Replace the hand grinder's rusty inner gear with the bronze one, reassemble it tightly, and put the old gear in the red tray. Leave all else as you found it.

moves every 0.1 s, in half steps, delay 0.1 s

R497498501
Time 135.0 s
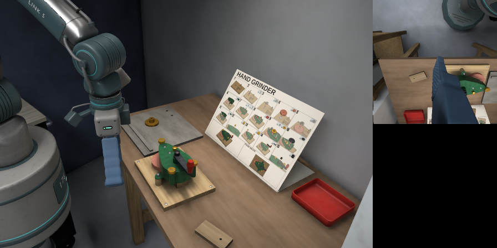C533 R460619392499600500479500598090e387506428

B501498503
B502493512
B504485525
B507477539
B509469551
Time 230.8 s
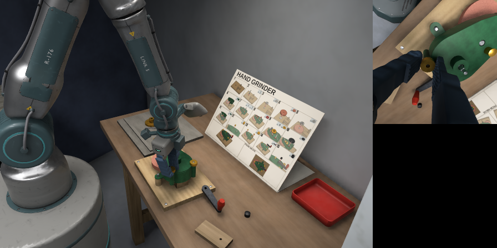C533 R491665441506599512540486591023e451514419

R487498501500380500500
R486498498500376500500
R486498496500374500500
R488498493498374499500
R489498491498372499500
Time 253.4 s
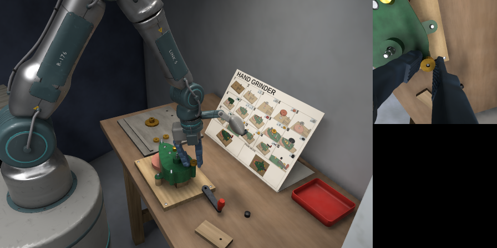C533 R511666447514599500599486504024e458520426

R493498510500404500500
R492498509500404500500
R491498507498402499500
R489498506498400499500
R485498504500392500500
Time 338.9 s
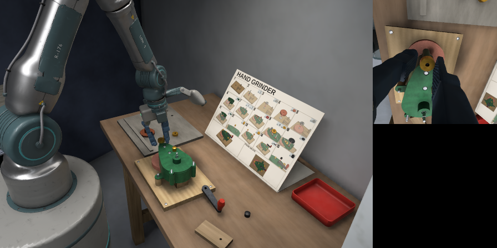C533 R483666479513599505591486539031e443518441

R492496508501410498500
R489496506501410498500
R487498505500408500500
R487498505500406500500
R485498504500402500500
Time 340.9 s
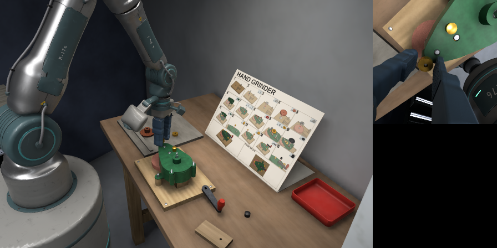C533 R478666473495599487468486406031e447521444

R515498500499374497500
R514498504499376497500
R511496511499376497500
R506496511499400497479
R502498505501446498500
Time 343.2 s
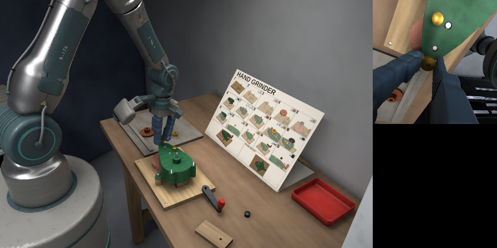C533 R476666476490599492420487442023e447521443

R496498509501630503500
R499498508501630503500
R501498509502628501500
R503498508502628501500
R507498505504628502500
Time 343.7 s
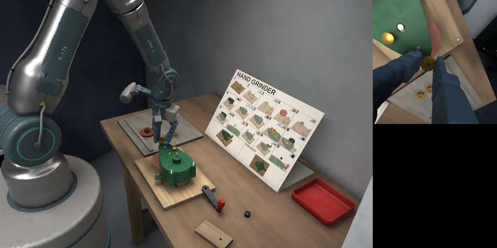C533 R476666479489599506412487545023e448520441

R509498504504630502500
R510498502504628502500
R509498499502618501500
R508498497502610501500
R509498495502602501500
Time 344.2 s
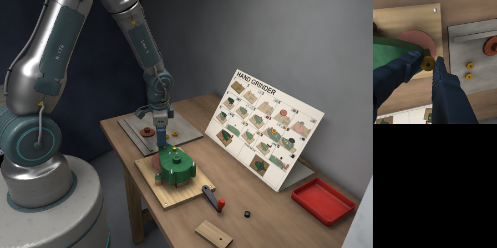C533 R479666481500599513498487599023e446519439

R507498494502598501500
R505498493503594499500
R506498492503592499500
R504498491503592499500
R502498490502592501500
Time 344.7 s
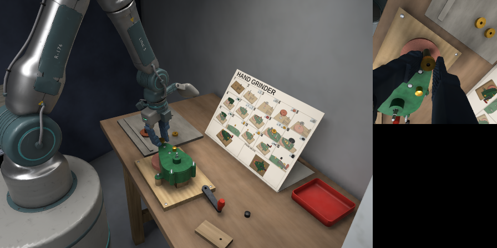C533 R482666479510599509572486568023e444518440

R502498490502596501500
R501498487500602500500
R500498489500584500510
R499498493500546500507
R499498497
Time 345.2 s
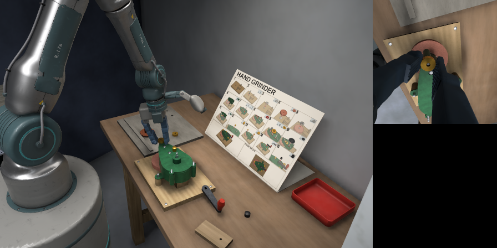C533 R482666477514599500599486495024e443519442

hold
R498498499500500500500
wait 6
R496498498
hold
hold
R498498504500460500500
R498496510498418499500
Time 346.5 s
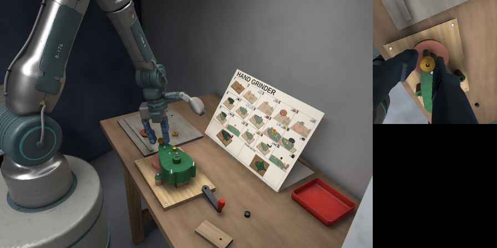C533 R483666477514599499598486489030e443519442

R499496513498400499500
R495496511500404500500
R493498510502408501500
R491498507501410498500
R491498507501410498500
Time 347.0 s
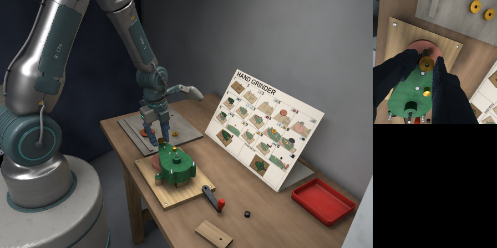C533 R482666480511599508579486560030e444518441

R489498506500408500500
R487498505500404500500
R486498503500402500500
R483496499500394500500
R482496497499384502500
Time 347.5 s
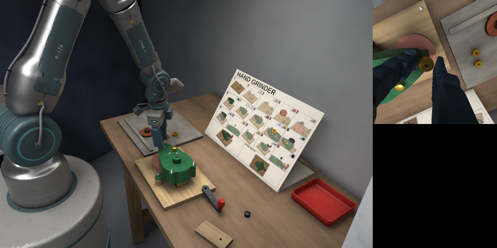C533 R479666481503599514511486598030e445518440

R482498492499376502500
R485500489500374500500
R487498486500372500500
R487498484498372499500
R492498483498374499500
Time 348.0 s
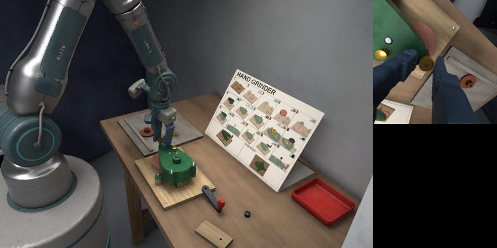C533 R476666480490599509420486558030e447520440

R495500481498374499500
R500498480497374501500
R503498482498374499500
R509498484498376499500
R511498485496376498500
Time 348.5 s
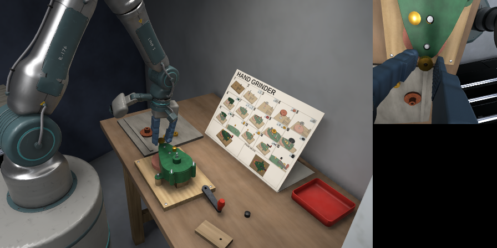C533 R475666475488599495412487454030e448521442

R513498490496374498500
R514498493499374497500
R515498496499374497500
R515496500499376497500
R515496506499376497500
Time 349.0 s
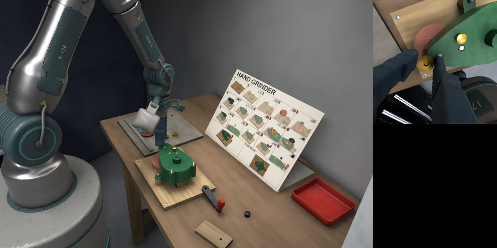C533 R479666473500599487501487401030e445521444

R511498509499376497500
R507498509499400497480
R502498505499446497500
hold
hold
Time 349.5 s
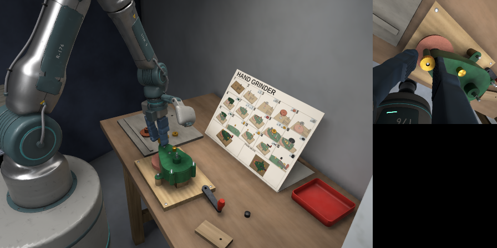C533 R482666475511599491578486439030e443520444

hold
hold
hold
hold
R493498495502550501500
R489498491502598501500
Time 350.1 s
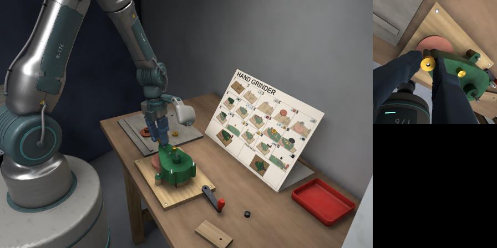C533 R482666475512599491577485438024e443520444

R486498492501626503500
R485498494501626503500
R484498497502626501500
R485498500502626501500
R484498502502626501500
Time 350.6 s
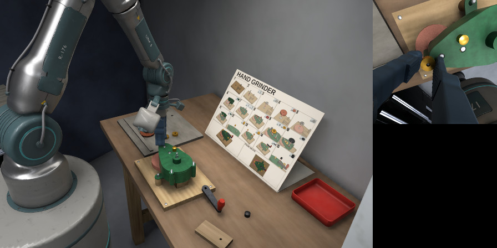C533 R478666474498599486481486403024e445521445

R485498504502626501500
R489498506502626501500
R490498509502626501500
R493498510502626501500
R495498511502626501500
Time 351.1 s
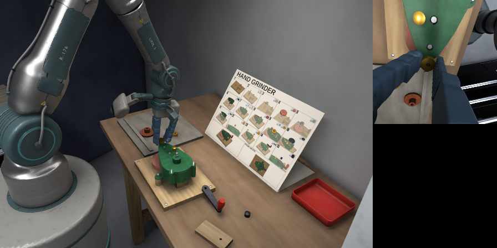C533 R476666477487599496405487472024e448521443

R498498510504626502500
R501498509502626501500
R503498508502626501500
R506498507502626501500
R508498506502626501500
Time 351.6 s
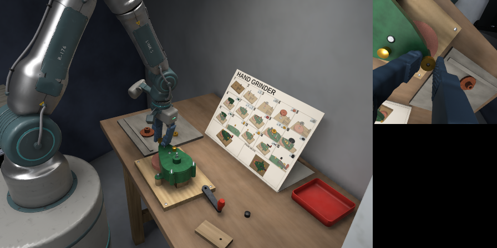C533 R477666480491599510432487572023e448520440

R510498502502624501500
R509498499502616501500
R508498497503606499500
R506498496503600499500
R507498494503594499500
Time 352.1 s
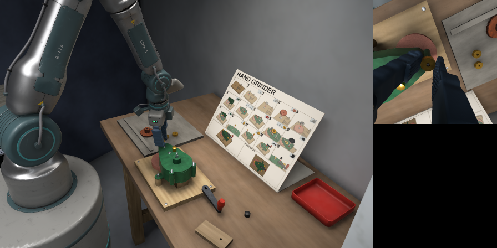C533 R480666481504599513525487596023e445518439

R505498493503592499500
R503498493503590499500
R503498493503590499500
R502498490503590499500
R500498489503594499500
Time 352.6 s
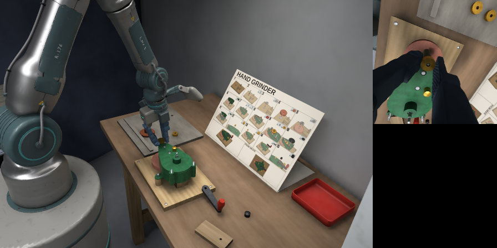C533 R482666479512599506587487548023e444518441

R498498488501600498500
R498498490501582498510
R498498495500544500507
hold
hold
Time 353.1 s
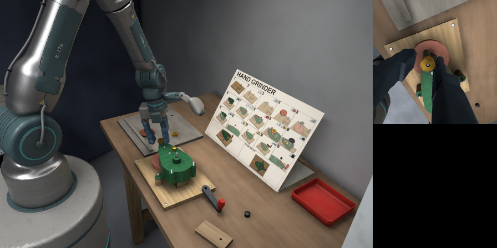C533 R482666477514599499598486488033e443519443

hold
hold
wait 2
R498496504501458498500
R501496509501418498500
R497496512500398500500
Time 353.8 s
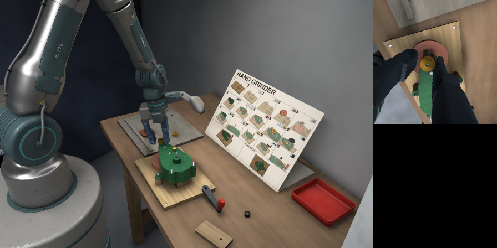C533 R483666478514599501599486505031e443519442

R495496511498402499500
R493496510500408500500
R492498509501410498500
R491498507501410498500
R487498505500408500500
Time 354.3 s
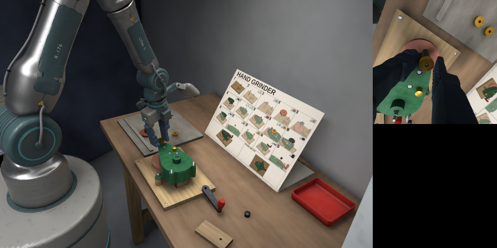C533 R481666480510599511563486576031e444518440

R486498503499406502500
R486498503500402500500
R485498500500394500500
R484498497500384500500
R482498492499376502500
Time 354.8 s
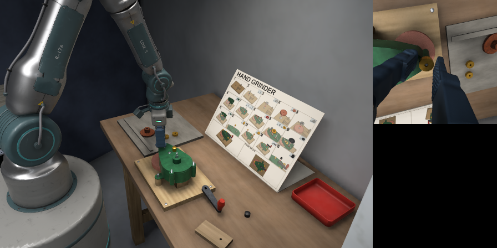C533 R478666481499599513483486598031e446519440

R483498488499372502500
R487498486500372500500
R489498485500374500500
R492498483498374499500
R497498481498374499500
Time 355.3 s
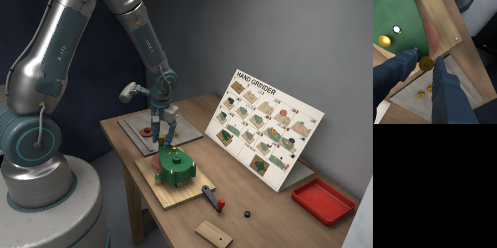C533 R475666479487599505405486529031e448520440

R500498480498374499500
R503498482498374499500
R507498483496374498500
R510498487496374498500
R513498490498376499500
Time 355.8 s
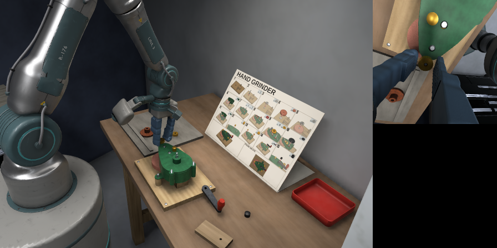C533 R476666474491599491432487428031e447521443

R514498493498376499500
R515498496499376497500
R515498500499374497500
R514498504499374497500
R511498509499374497500
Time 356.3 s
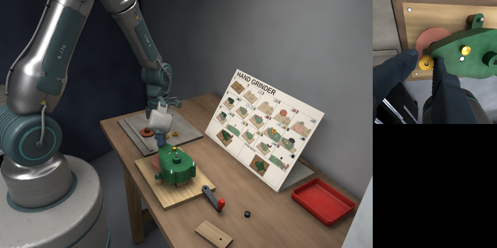C533 R480666474504599487533487407031e445521444

R507498509499402497480
R502498505501448498500
hold
hold
hold
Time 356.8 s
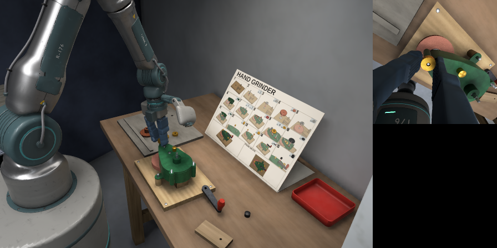C533 R481666475511599492578486439023e443520444

R500496500500502500500
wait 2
R495498496500550500500
R491498492502600501500
R488498493502628501500
R487498494502628501500
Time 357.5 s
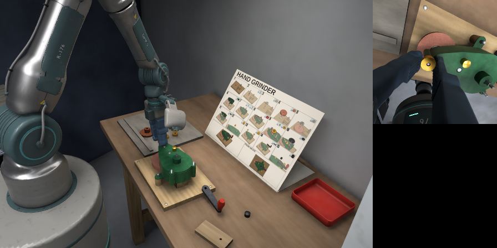C533 R480666474507599488546486412023e444520444

R486498496500628500500
R486498498502628501500
R486498503502630501500
R488498503502630501500
R489498506501630503500
